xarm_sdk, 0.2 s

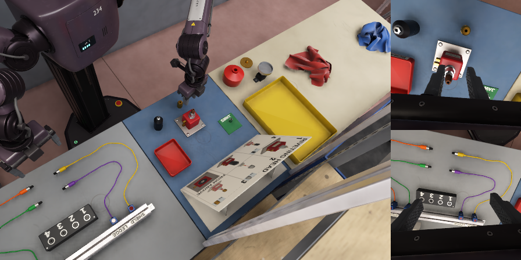R 328 -394 300, 0 0 -100, 0 100 0, 110. L 479 117 153, -1 0 -100, 8 100 0, 35. Base. Camera 745 -398 1061, -16 41 -90, 79 60 13
right.set_servo_cartesian([327.6, -393.8, 299.7, 179.9, -0.1, 180.0])
right.set_gripper_position(850)
left.set_servo_cartesian([479.3, 116.7, 152.6, 179.9, -0.3, 175.3])
left.set_gripper_position(267)
base.move(0.0, 0.0, 0.0)

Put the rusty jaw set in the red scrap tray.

right.set_servo_cartesian([328.2, -394.2, 299.5, 179.9, -0.1, 180.0])
left.set_servo_cartesian([506.8, 104.2, 141.1, 180.0, 0.1, 176.3])
base.move(-0.1, -0.1, 0.0)
